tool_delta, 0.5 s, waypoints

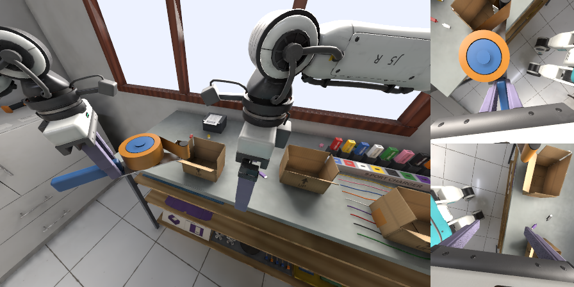R 77 270 217, 1 100 7, 36 -7 93, 128. L -261 281 253, 7 100 6, 51 1 -86, 22. Base. Head -7 38. Camera 480, 0 61 79, 100 0 0

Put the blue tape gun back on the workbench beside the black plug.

R484496499508499500500 L500510497499501507478 B500500500
